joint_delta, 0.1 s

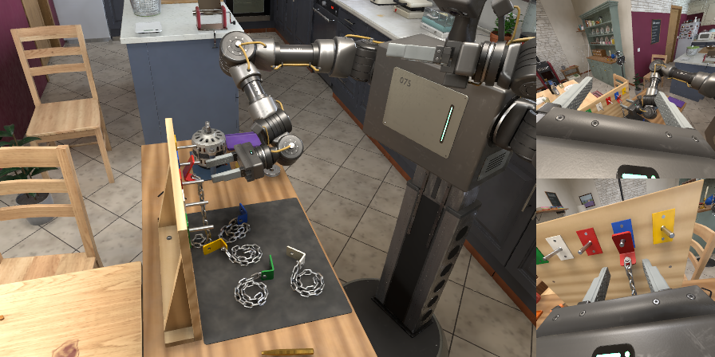R joints 98 31 -133 126 -3 -105 -50, 598 -245 265, 96 -25 -10, -25 -97 2, 57. L joints 103 51 -38 141 -53 -2 -59, 385 93 637, 44 -90 -7, -86 -39 -33, 110. Torso joints 818. Base. Camera 967 529 872, -46 -66 -60, -83 56 2

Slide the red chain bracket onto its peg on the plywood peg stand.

R460492536473475453513500 L506497499501497499505500 B500500500
